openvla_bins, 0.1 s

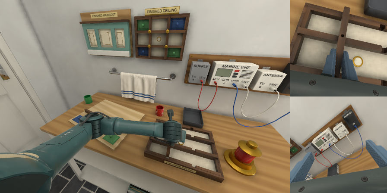R 520 55 91, 31 -41 86, 86 51 -7, 110. L 133 199 537, 20 39 90, 94 16 -28, 13. Base. Head 21 30. Camera 500, 0 -87 -50

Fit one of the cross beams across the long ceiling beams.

128 128 128 128 128 128 255 128 129 129 128 128 128 0 128 128 128 128 128
